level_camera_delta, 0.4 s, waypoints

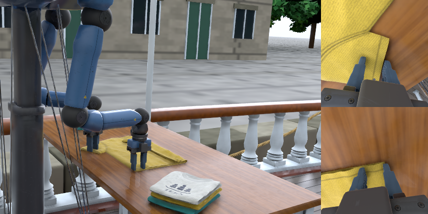R -63 596 1635, 0 100 0, -84 0 -54, 36. L -299 595 1861, 0 100 0, -45 0 -89, 36. Base. Camera 612, 1 20 98, 100 -6 0

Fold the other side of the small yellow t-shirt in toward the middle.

R500502500 L500503500500500500500 B500500500
